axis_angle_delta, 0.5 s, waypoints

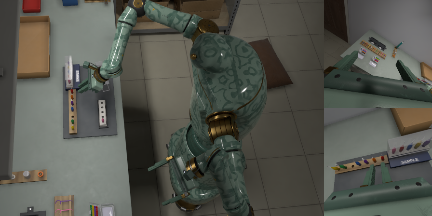R 655 -134 866, 70 2 -72, 2 -100 0, 18. L 382 472 1197, 83 17 -53, 31 -93 20, 110. Base. Camera 536 965 2573, -12 -49 -86, -99 10 8

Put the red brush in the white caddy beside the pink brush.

right position: 2.2 -1.6 -1.7; rotation: -0.58 -0.63 -0.52 0.1
left position: 0.0 0.1 0.0
base: 0.0 0.0 0.0
